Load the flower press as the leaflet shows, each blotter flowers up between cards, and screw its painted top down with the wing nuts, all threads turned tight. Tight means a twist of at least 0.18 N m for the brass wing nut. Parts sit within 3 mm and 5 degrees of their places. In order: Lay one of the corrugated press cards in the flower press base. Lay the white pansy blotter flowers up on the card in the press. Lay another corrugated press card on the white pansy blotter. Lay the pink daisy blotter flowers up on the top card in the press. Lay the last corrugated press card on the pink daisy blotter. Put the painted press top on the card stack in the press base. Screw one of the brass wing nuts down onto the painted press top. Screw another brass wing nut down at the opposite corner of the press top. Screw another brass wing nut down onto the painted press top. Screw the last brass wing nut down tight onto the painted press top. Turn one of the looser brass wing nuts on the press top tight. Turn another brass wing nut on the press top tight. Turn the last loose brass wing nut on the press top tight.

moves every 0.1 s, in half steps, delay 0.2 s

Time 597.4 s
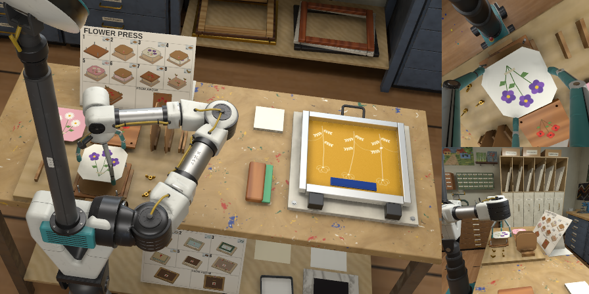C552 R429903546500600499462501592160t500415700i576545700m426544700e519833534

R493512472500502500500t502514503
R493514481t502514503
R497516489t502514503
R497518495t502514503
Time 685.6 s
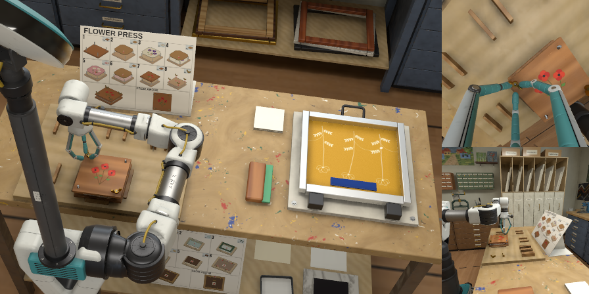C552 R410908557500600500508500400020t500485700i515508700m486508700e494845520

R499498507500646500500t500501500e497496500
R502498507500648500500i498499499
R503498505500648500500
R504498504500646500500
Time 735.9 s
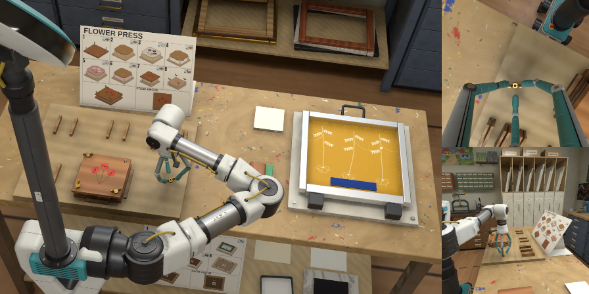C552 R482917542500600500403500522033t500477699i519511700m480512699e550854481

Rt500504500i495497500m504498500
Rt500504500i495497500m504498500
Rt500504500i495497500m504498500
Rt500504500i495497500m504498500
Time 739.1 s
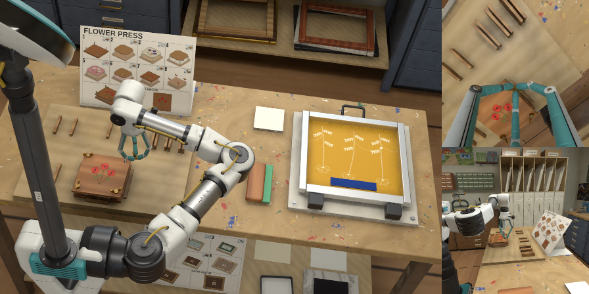C552 R452900551500600500524500403009t500488699i507504699m490506699e528843504

R469498507500404500500
R478496507500440500500
hold
hold
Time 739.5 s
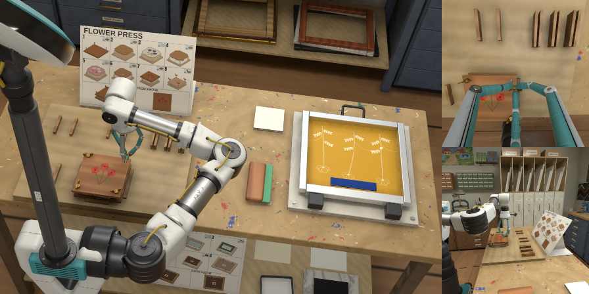C552 R446899553500600500582500443009t500488699i508504699m490506699e523844507

R497498497
hold
hold
R497506500
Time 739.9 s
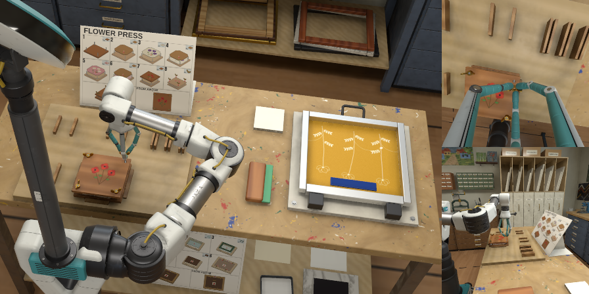C552 R444899554500600500589500454009t500488699i508504699m490506699e522844508

R496514502
R496524504
R495526503i492496497m507494497
R496526502
R497524500501498499500
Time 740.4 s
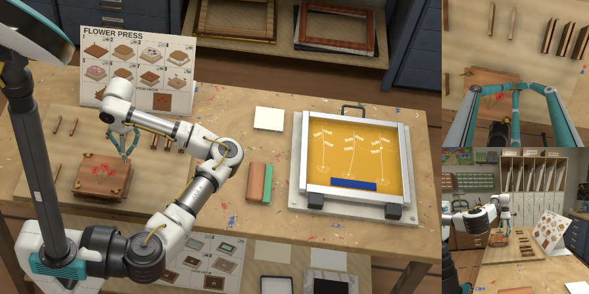C552 R444901554500600500589500454009t500488699i508504699m490506699e522845508

R499520499
R499516499
R497514497
R497512497
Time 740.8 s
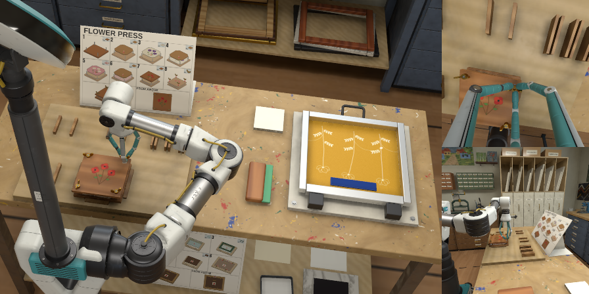C552 R444906554500600500589500455009t500488699i507504699m489506699e522848509

R497510497
R497508497
hold
Ri493494497m508495497
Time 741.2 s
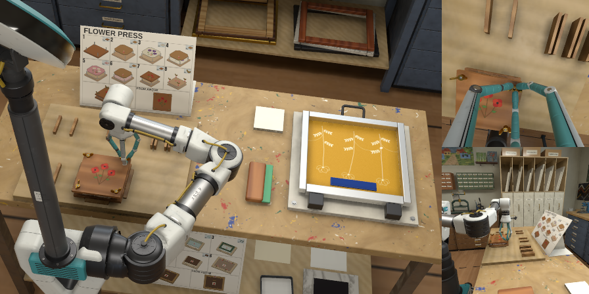C552 R444908554501600500589500455009t500488699i507504699m489506699e522849508

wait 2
R499498499t500503499i496497499m504497499
R497496497t500500501i500501500m500499500
R490494499t500499500i501501500m499500500
R482494502500508500500t500499500i501501500m499501500
R483494504500546500500t500498499i502501499m498501499
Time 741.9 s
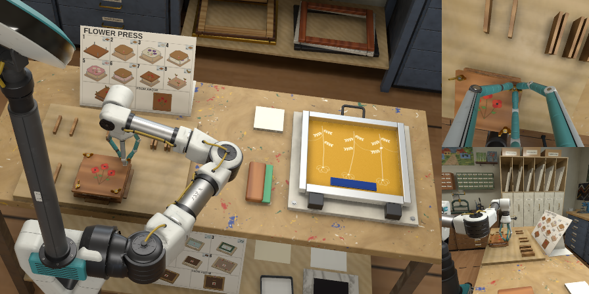C552 R444909554501600500589500455011t500487700i509505700m489506700e522849508

R489496506500590500500t500497500e495496503
R500496506500624500500t500499500i499499499m499500500
R507498504500640500500t500501500
R507498501500644500500
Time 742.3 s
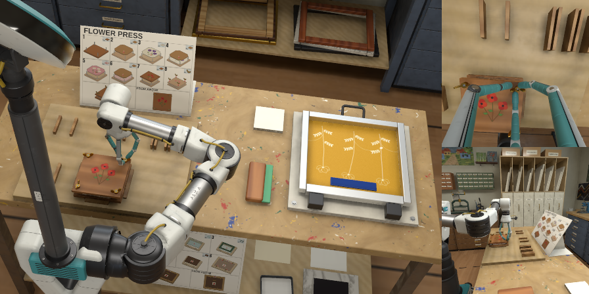C552 R442908555500600500572500430017t500484699i512506699m487507699e520849509

R508498500500646500500i498500500m501500500
R507498498500646500500e507500495
R507498495501646499500i498502500m502498499
R505498494501646499500i498502500
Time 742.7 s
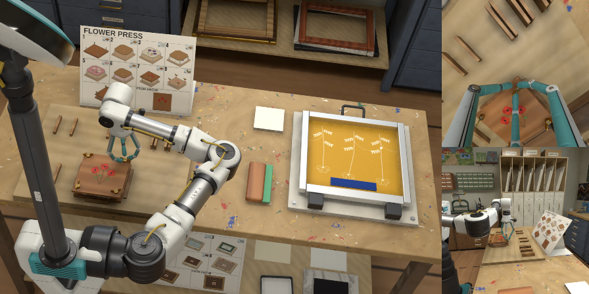C552 R443908556500600500509500400017t500486699i512504699m486509700e521849509

R504498493500648500500
R504498493500648500500i498503500m502497499e511500494
R502498491500648500500i497503500e511498494
R501498490500646500500m503497499e507498495
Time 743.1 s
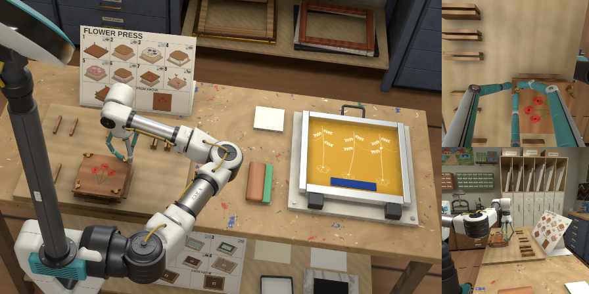C552 R445908555500600500425500434016t500486699i512504700m486508699e522850508

R499498489500646500500e507500495
R497498489500646500500
R495498490500646500500i497502499
R492498491500646500500
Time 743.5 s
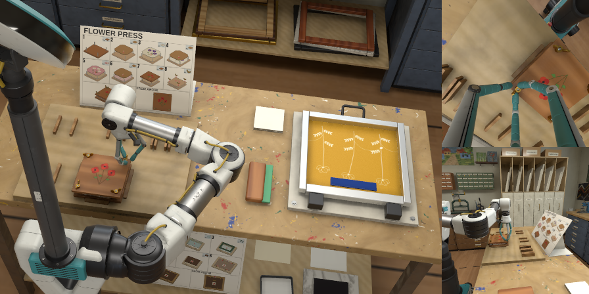C552 R445908554500600500400500501016t500486699i512506700m486508699e523849507

R491498492500646500500m503497499
R490498494500648500500i496502499e500498500
R490498494500648500500
R490498496500648500500m503497499
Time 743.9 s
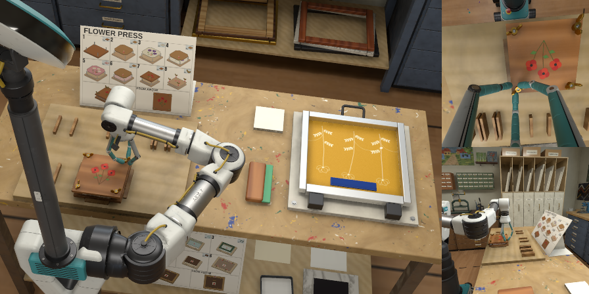C552 R445908553500600500434500575016t500486699i512506699m486508699e523850507

R489498498500646500500
R489498501500646500500
R490498502500646500500e499498501
R492498503500646500500i496502500
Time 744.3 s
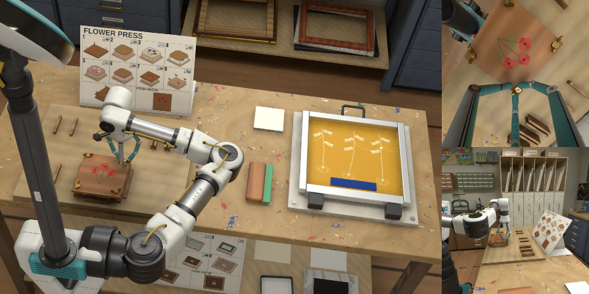C552 R443908552500600500511500599016t500486699i511506699m487507699e522850508

R493496505500646500500
R493498505500648500500
R495498506500634500500i495502499
R496496502501566499500
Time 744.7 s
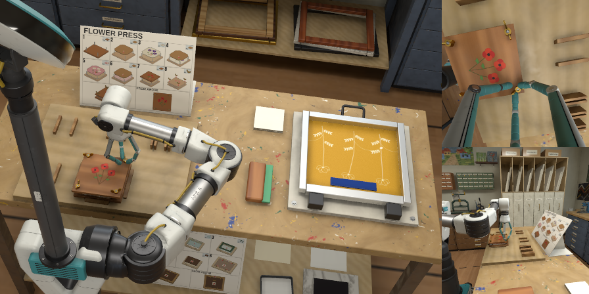C552 R442908553500600500581500559016t500486699i512506700m487507699e521849509

R497490497501484499500
R500480492500412500500e505488497
R501470490500372500500e510482495
R504468490500354500500i497500499
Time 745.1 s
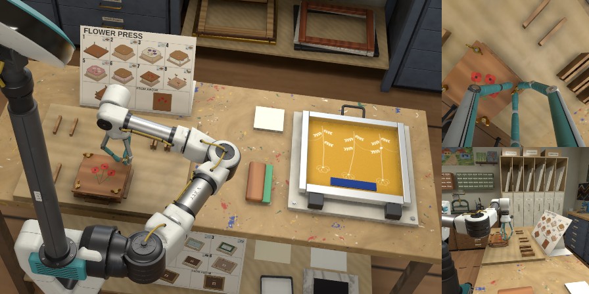C552 R442908554500600500599500516015t500486699i511507700m487507699e520850509

R505476491500348500500i503500500m499501500
R507484495500346500500t500499500i506500501m498502501
R505492497500344500500i506500501m498502501
R504496498500344500500e507502495
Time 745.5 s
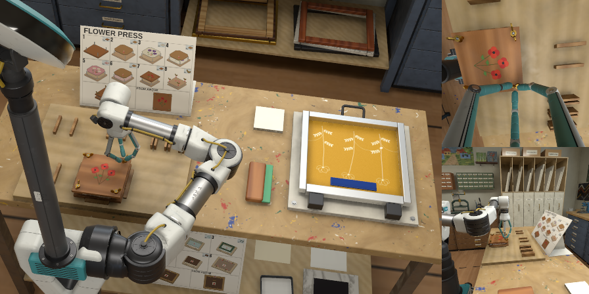C552 R442904553500600500560500580012t500486699i508508699m489505698e521847509

R504498501500344500500m499501500
R503498503500344500500
R500498503500344500500
R499498501500344500500
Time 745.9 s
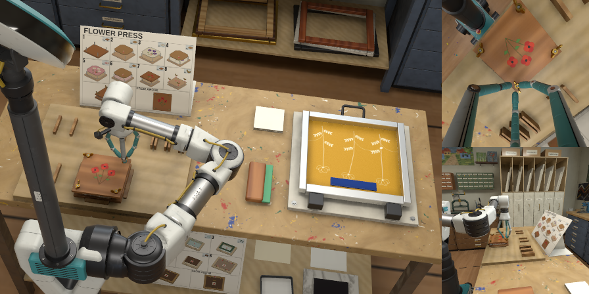C552 R444903553499600500465500594018t500485699i513508700m487507699e522848508

R497498500500344500500e500490500
R497498500501344499500e504470498
R499496499501344499500
R499498499501344499500e505484497
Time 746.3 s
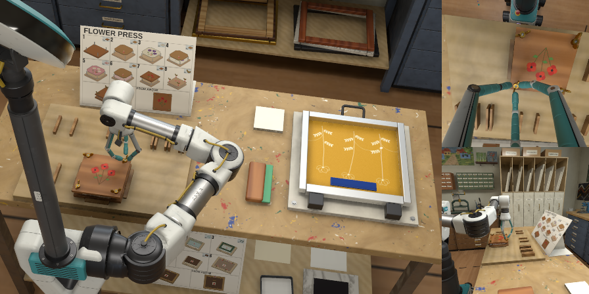C552 R444903553499600500410499543018t500485699i513508700m487508699e522848508

R501498499500344500500
R501498499500344500500
R501498499500344500500
R501498499500344500500
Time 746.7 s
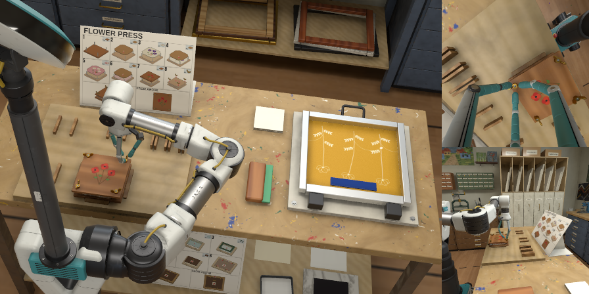C552 R444903553500600500415500447018t500485699i513508700m487508699e523845508

R503498500500344500500e505502497
R503498503500344500500
R503498503501344499500
R500504506501344499500
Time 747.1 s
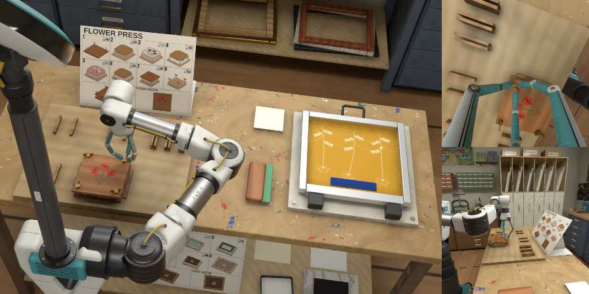C552 R445903553500600499477499403018t500485699i513508700m487508699e523846508

R498510506500352500500
R497522503500398500500
R497530500500450500500e503514497
R499524499501488501500
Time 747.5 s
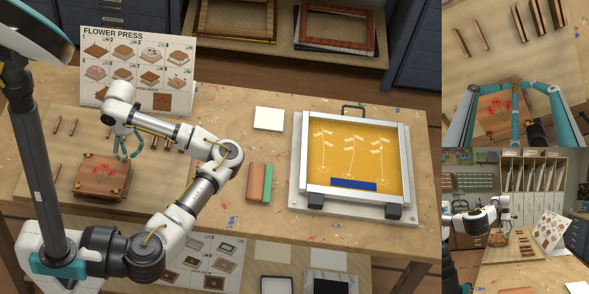C552 R445904554501600500561499420018t500485699i513508700m487508699e522847508

R499514499
R497504497500502500500
hold
hold
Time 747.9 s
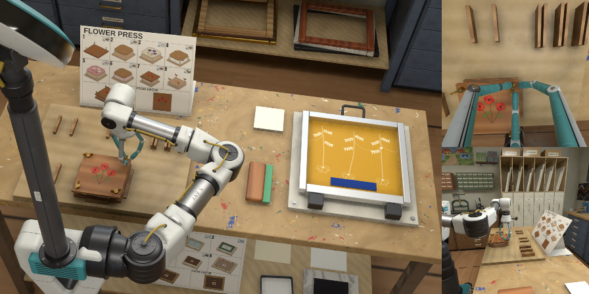C552 R445908555500600500576500435018t500485699i513508700m487508699e523849508

hold
R498498496500548500500
R498498493500596500500
R498498490500632500500
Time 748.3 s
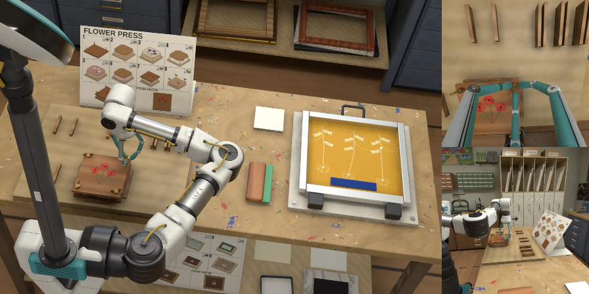C552 R445908555500600500575500434018t500485699i513508700m487508699e523849508

R497498489500646500500e505500497
R494498489501650499500
R492498491501652499500
R491498492500650500500m498498501
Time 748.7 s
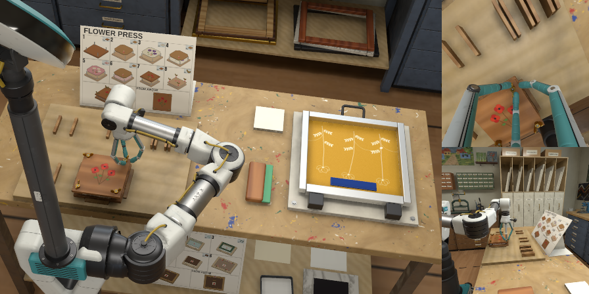C552 R445908553500600500513500401019t500484699i513508700m487509699e523849507

R490498494500650500500
R488498495500650500500e500498500
R488498495500652500500t500501501
R489498498500652500500
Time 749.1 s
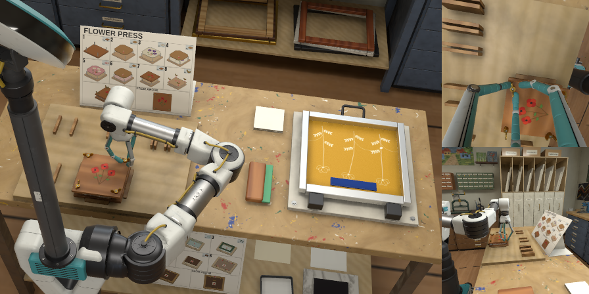C552 R444908552500600500434500425019t500484699i513508700m486508700e523850508

R489498501500652500500t500502500m500499499
R489498503499652501500
R490498505500652500500e495498503
R492498506500652500500t500502499e499496501
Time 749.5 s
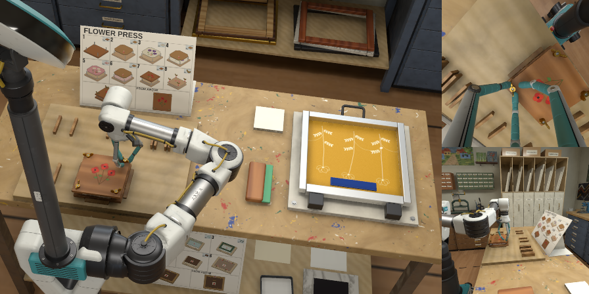C552 R443908552500600500400500491019t500483700i513508700m486508700e522849508

R493498507500650500500
R496498507500650500500
R498496509500650500500t500503499
R499498507500652500500
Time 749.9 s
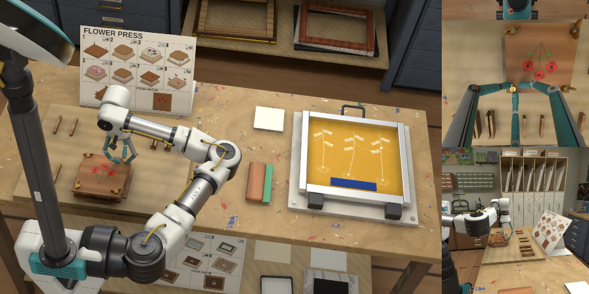C552 R442908554500600500436500577019t500484700i513508700m486508699e520849509

R502498507500652500500m501499500e505500497
R503498505500652500500
R506496505501652499500m501498500
R506496502501652499500
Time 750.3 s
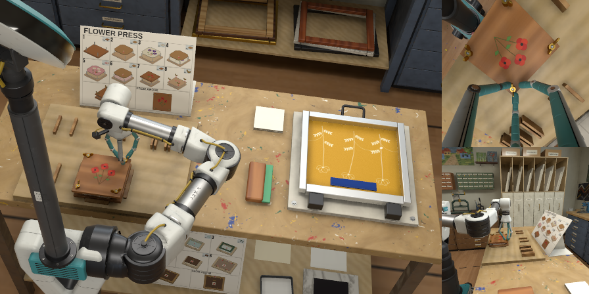C552 R442908555500600500517500599019t500484700i513508700m486508700e520849509

R507496501501650499500
R507498498500650500500t500503499e512500492
R507496498500638500500
R503494497500570500500
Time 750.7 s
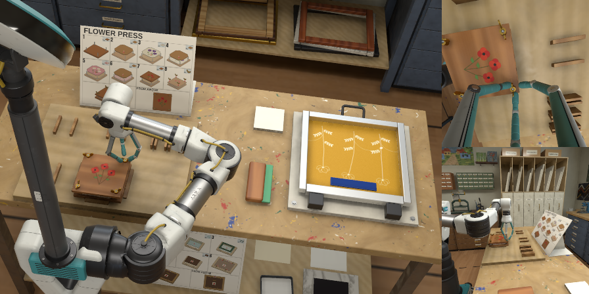C552 R443908556500600500586500551019t500484700i513508700m486508700e521850509

R497490500501486499500m501498499
R493480499501412499500
R490470499500372500500
R487470496500354500500m501500500e499484501
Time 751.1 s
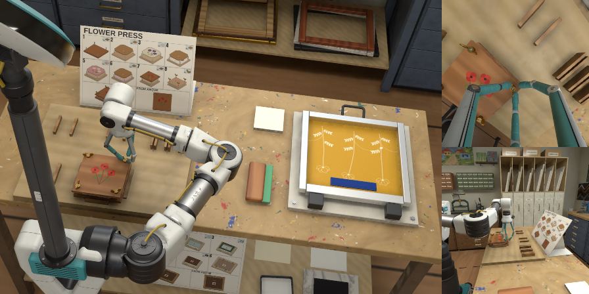C552 R444908556500600500599500516019t500484699i513508700m486508700e521849509

R488476495500348500500t500499501
R490484494500344500500t500498501m499501501
R494490492500344500500
R497496492500344500500t500499500m500501500
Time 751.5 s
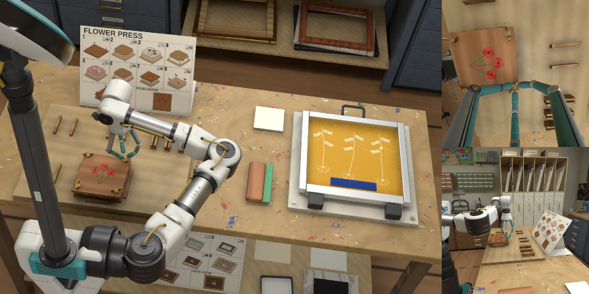C552 R443904556500600500560500580016t500486699i513508700m487507699e520847509

R498498493500344500500
R498498493500344500500e505502497
R498498493500344500500
R500498494500344500500
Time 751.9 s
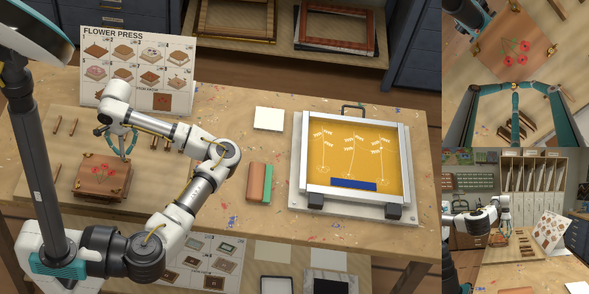C552 R442903555499600500476500597018t500485700i513508700m487508700e520848509

R498498496500344500500
R500498497500344500500e501502499
R497498497500344500500e500490500
R497498497501344499500e504470498
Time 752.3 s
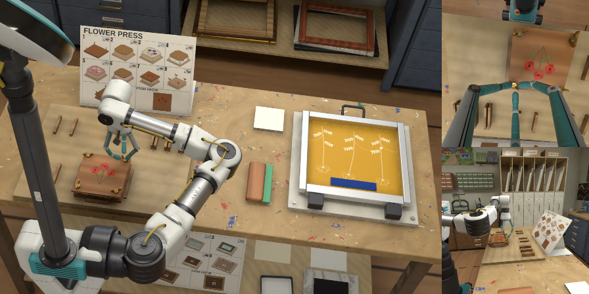C552 R442903554499600500409499542018t500485700i513508700m487508700e521848509

R497498497501344499500
R497498497501344499500
R497498495500344500500e501498499
R495498493500344500500
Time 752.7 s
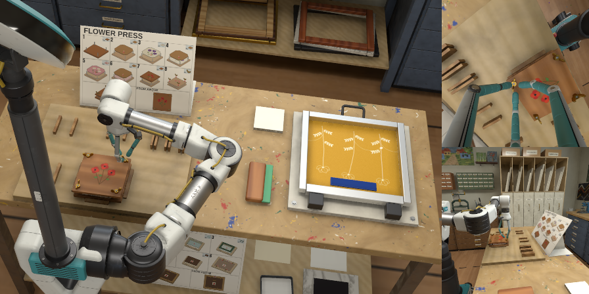C552 R442903554500600500410500456018t500485700i513508700m487508700e521845509

R497496492500344500500
R497498492500344500500
R500498492500344500500e505506497
R502504491500344500500
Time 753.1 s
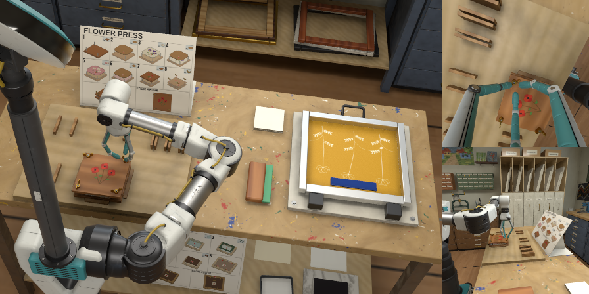C552 R442903553500600500477500403018t500485700i513508700m487508700e521845509

R504510493500354500500
R504522496500400500500
R500530497500452500500
R499526499
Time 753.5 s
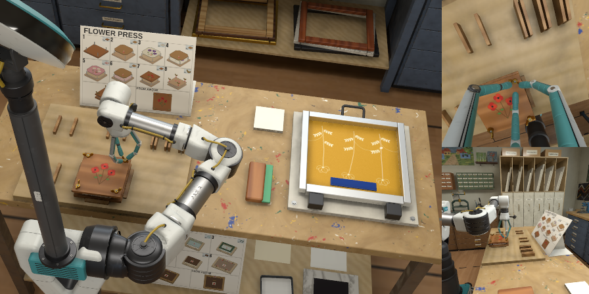C552 R443904552500600500561500421018t500485700i513508700m487508700e521846509

hold
hold
hold
hold
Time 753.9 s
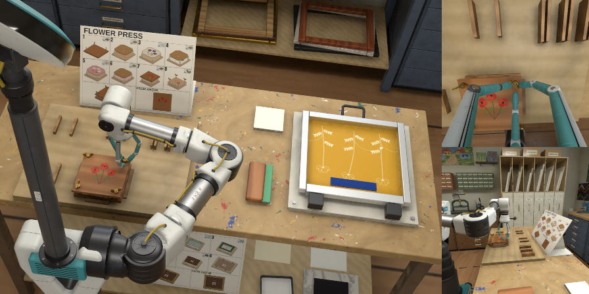C552 R443908552500600500576500435018t500485700i514508700m487508700e522849508

R496498499500548500500e500496500
R492498500500596500500
R490498502500634500500
R490498505501646499500
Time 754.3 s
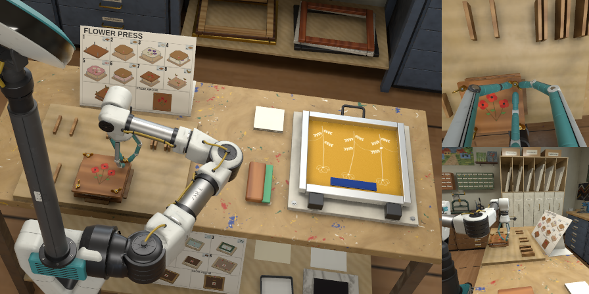C552 R443908552500600500561500420019t500485700i515507700m487508700e522849508

R492498506501650499500e495498503
R493498507500650500500i498501499e495496503
R496498507500652500500e499496501
R499498507500652500500
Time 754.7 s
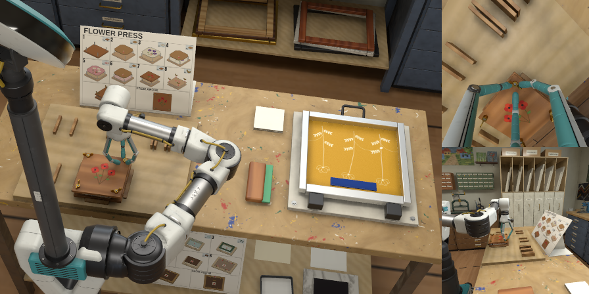C552 R442908553500600500492500400019t500485700i515508700m487508700e521849509

R502498507500652500500
R503496505500652500500
R506496505500650500500t500499500
R506498505500650500500e505498497
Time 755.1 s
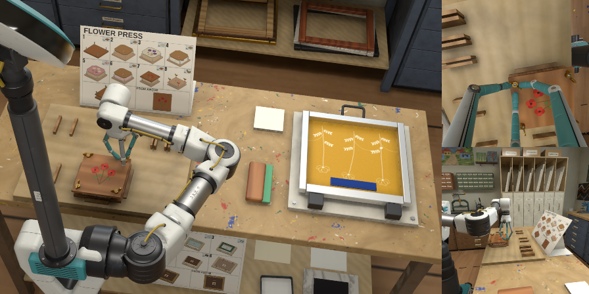C552 R442908555500600500419500441019t500485700i514508699m487508700e520848509

R506498502500650500500e505496497
R506498500500652500500i498499500
R507498498500652500500
R507498495500652500500
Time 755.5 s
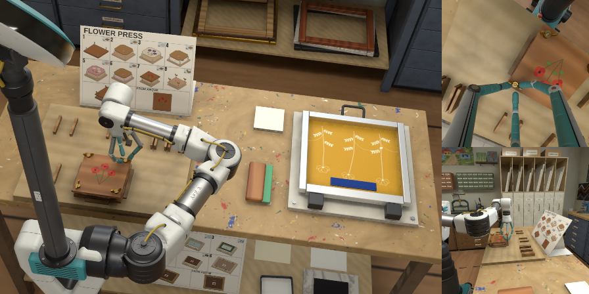C552 R443908556500600500403500523019t500484699i514508699m487508700e521848509

R507498493500652500500e508500494
R505498491500650500500e512498492
R504496490500650500500
R502496489500650500500
